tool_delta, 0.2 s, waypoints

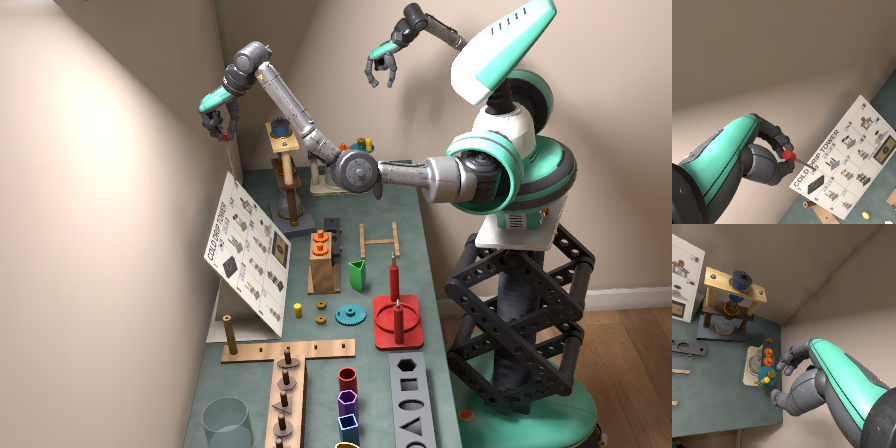R 76 821 2018, 1 100 0, -91 1 41, 29, tips 15 25 124, 24 69 125, 6 69 125, -10 41 66, -22 39 59. L -310 712 1506, 0 100 -1, 94 0 -35, 7, tips 15 -36 124, 24 -59 126, 7 -56 124, -10 -43 56, -22 -42 51. Base. Camera 1226, -4 54 84, 100 8 0

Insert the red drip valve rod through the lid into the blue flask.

R500499500500500500501t500501500r500500499l500500500 L500501499500500499493t503489497i498511496m500500500r500501500l500500500 B483463310
